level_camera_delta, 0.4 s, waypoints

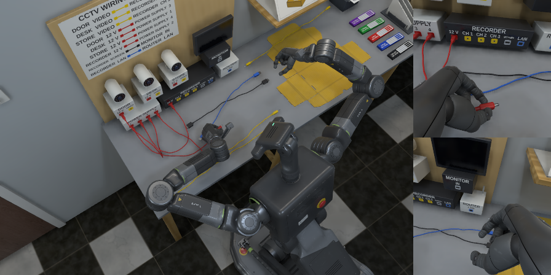R 266 1190 918, -42 88 -21, -44 0 90, 14, tips 14 27 124, 15 67 125, 7 44 74, -10 40 66, -21 39 59. L 12 1402 753, 38 76 52, 81 0 -59, 0, tips 16 -36 124, 16 -57 125, 6 -45 63, -10 -41 56, -22 -42 51. Base. Camera 2246, -3 89 45, 100 3 0

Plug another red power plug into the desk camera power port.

R500500500500500500499t500500500i500500500m500500500r500500500l500500500 L451462495502470500500t500492498i501509497m500500500r500499499l500499499 B500500500
